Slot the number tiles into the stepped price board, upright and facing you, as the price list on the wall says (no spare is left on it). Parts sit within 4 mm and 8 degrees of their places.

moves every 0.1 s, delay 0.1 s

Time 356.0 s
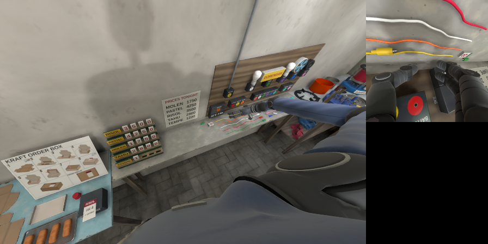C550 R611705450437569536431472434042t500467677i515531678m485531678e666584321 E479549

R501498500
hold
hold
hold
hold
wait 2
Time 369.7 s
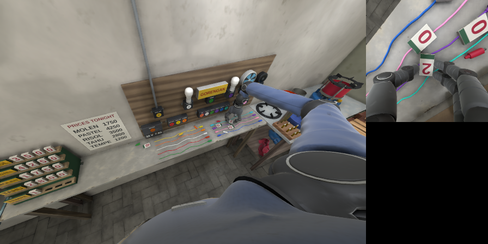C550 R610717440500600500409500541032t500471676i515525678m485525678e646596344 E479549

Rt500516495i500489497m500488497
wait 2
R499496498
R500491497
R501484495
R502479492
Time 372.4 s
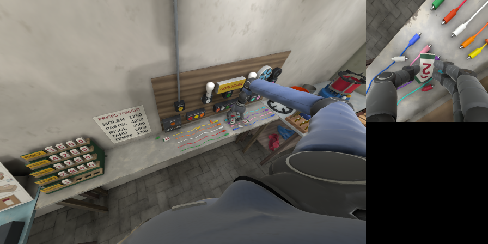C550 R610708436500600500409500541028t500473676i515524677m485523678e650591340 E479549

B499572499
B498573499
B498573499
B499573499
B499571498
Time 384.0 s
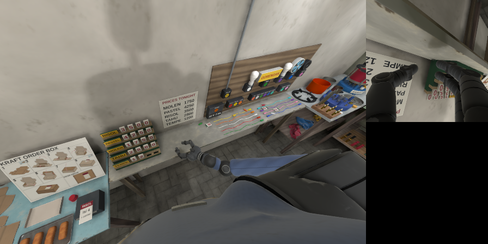C550 R495706366430541558444520419042t500467676i515531678m485531678e655629304 E479549

R555496530495490487500
R555496531496490486500
R554495531496490486500
R553495531496489486500
R554495531496489486500
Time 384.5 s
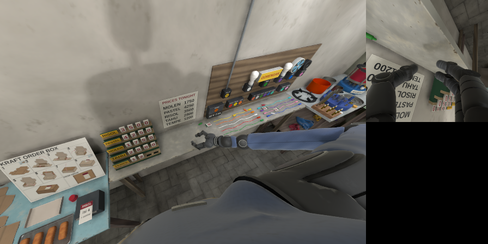C550 R524705382433561543464524410042t500467676i515531678m485531678e668594313 E479549

R554495531495490486500
R554495531496490486500
R553496530496490487500
R553496529496491487500
R554497529496491486500
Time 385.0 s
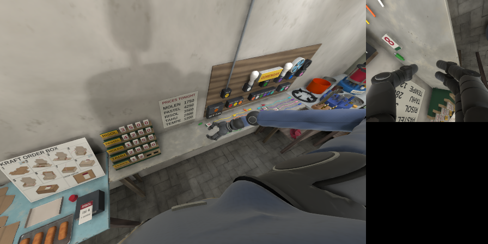C550 R554704398444579526488523404042t500467676i515531678m485531678e671577316 E479549

R553498528497491486500
R552499528497492487500
R553500528497492487500
R553501528497492487500e489509517
R552501528497492487500e487512519
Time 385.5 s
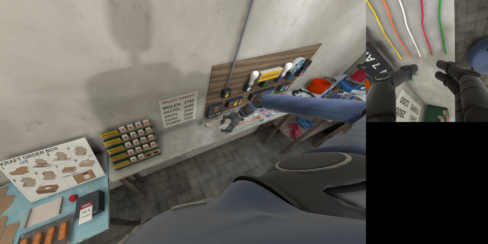C550 R584704414461591514508518402042t500467676i515531678m485531678e669576319 E479549

R552501528498491486500
R552502526498491486500
R553502526497492487500
R553504526497492487500
R550505526498492487500
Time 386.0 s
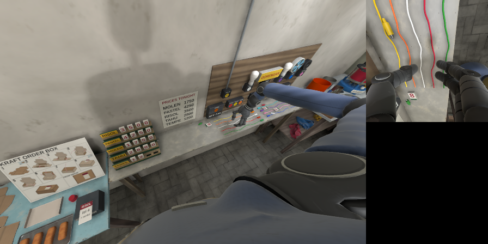C550 R614704428481598505525510404042t500467676i515531678m485531678e663580328 E479549

R545506523498493488500
R537507518498494490500
R525505512499496492500
R513503507500498495500
R503501503
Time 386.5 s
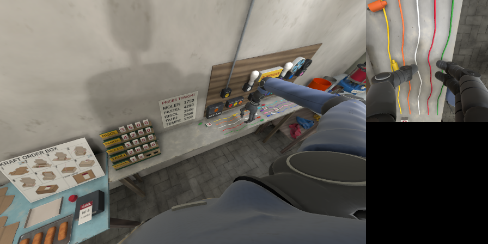C550 R638707438498600499536500407042t500467676i515531678m485531678e655586337 E479549

R499500501501499499500
hold
hold
hold
hold
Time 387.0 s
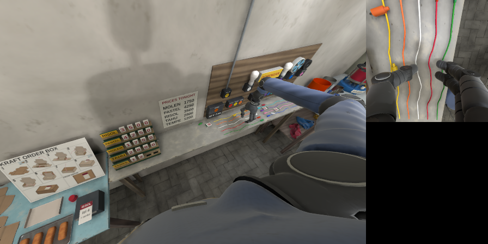C550 R639708440500600500538500407042t500467676i515531678m485531678e654586338 E479549

B500499500
B500496500
B500493500
B500489500
B501485500
B501482500
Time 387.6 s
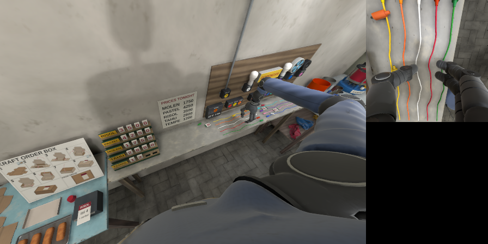C550 R639708440500600500538500407042t500467676i515531678m485531678e654586338 E479549

B501479500
B500476500
B500473500
B501470501
B501467501
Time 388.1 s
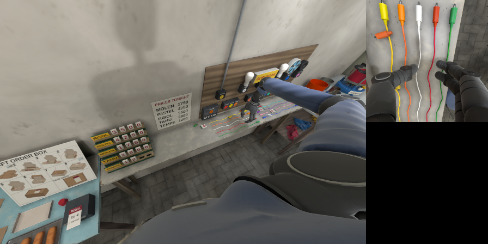C550 R639708440500600500538500407042t500467676i515531678m485531678e654586338 E479549

B501465500
B501463500
B502461500
B501460500
B501459500
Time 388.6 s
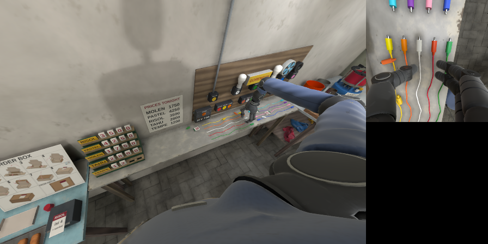C550 R639708440500600500538500407042t500467676i515531678m485531678e654586338 E479549

B501458501
B502458501
B502458500
B501458500
B501458500
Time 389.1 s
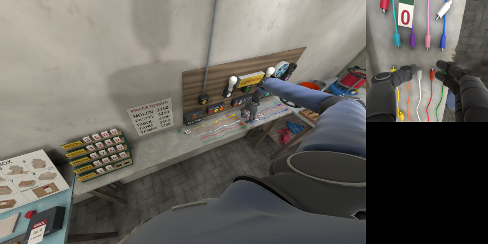C550 R639708440500600500538500407042t500467676i515531678m485531678e654586338 E479549

B501458500
B501460500
B501461501
B501463500
B501465500
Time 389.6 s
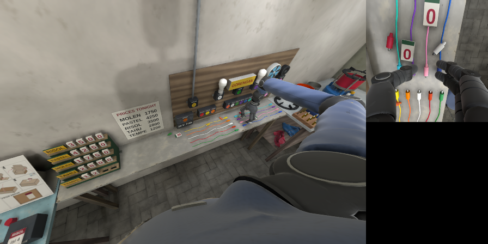C550 R639708440500600500538500407042t500467676i515531678m485531678e654586338 E479549

B501467500
B501470501
B501473500
B501475500
B501478500
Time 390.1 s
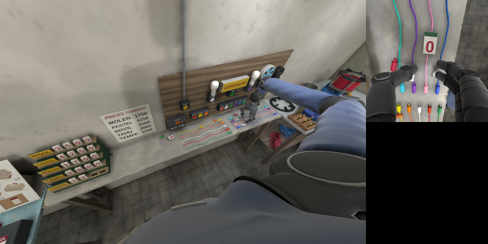C550 R638708440500600500538500407042t500467676i515531678m485531678e654586338 E479549

B500482500
B500485500
B500489500
B501492500
hold
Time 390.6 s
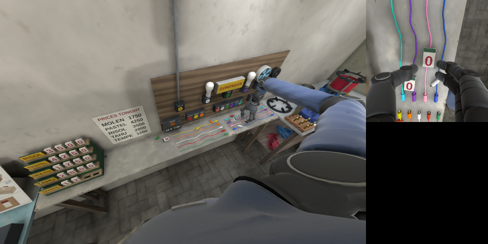C550 R638708440500600500538500407042t500467676i515531678m485531678e654586338 E479549

hold
hold
hold
hold
hold
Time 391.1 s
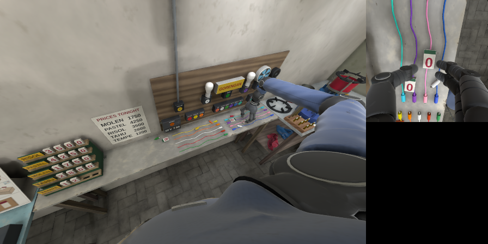C550 R639708440500600500538500407042t500467676i515531678m485531678e654586338 E479549

hold
hold
hold
R501501498500501500500
R502506497500502500500
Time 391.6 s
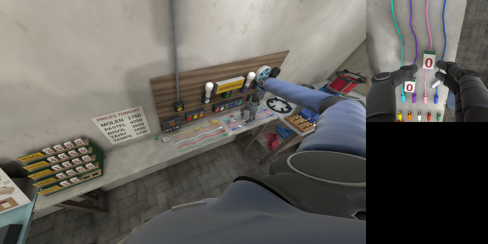C550 R639708440500600500537500407042t500467676i515531678m485531678e654586338 E479549

R503508497500502500500
R503508497500502500500
R501509498
R500510498
R499509498t500504499i500497499m500497499
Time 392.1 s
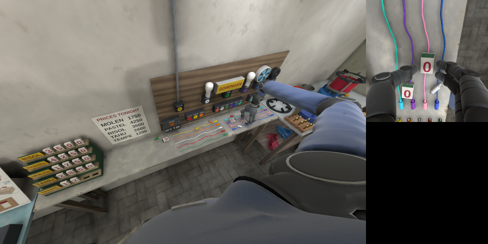C550 R640714439499600500535500406042t500467676i515531678m485531678e653588338 E479549

R499506498t500502500i500498500m500498500
R499502499t500505499i500496499m500496499
Rt500510498i500492499m500493499
R499500499t500515496i500489498m500489498
Rt500513496i500490498m500490498
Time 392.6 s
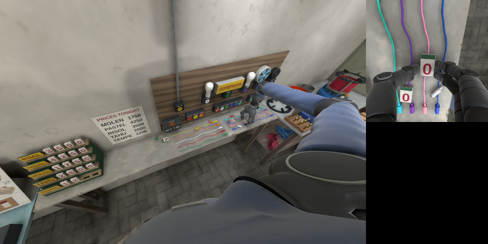C550 R641716439500600500535500406031t500473675i515527677m485527677e652590339 E479549

Rt500512497i500489498m500489498
Rt500512496m500489497
hold
Rt500513496i500489497m500489497
hold
R499497499
R499493499
R499487498
R499481498
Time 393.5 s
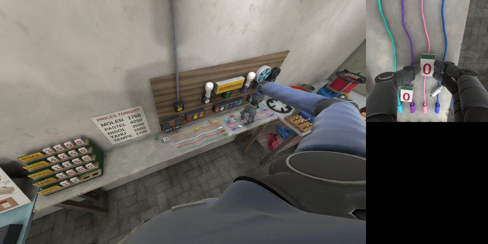C550 R640715439500600500535500406028t500474676i515525677m485525677e652590339 E479549

R500480498
R500484499
R500489499
hold
hold
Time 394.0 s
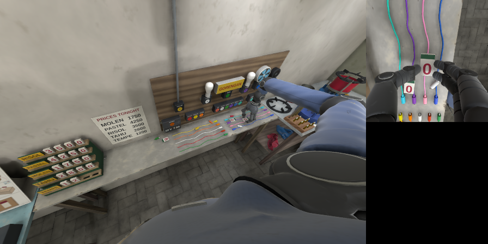C550 R640708439500600500535500406028t500474676i515525677m485525677e654586338 E479549

hold
B500502500
B500508500
B499518500
R497496498 B499528500
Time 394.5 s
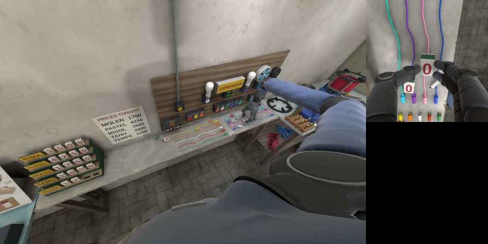C550 R640709439499600500535500406028t500474676i515525677m485525677e654586337 E479549

B499537500
R498496498500500499500 B498545500
B497552500
B498558500
B498563500
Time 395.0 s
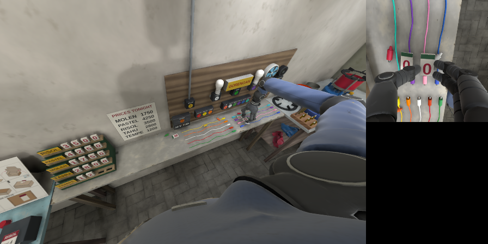C550 R640708439500600499535500406028t500474676i515525677m485525677e657586339 E479549

B497567500
B497569501
B497571501
B497570500
B497569500
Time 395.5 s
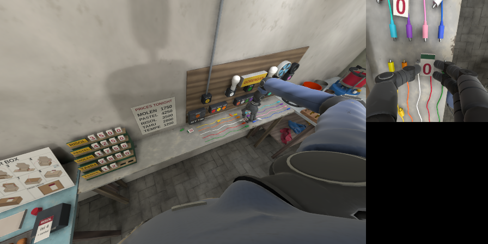C550 R640708439500600499535500406028t500474676i515525677m485525677e658586339 E479549

R500499499 B498566500
B498561500
B498555500
B498548500
B498541500
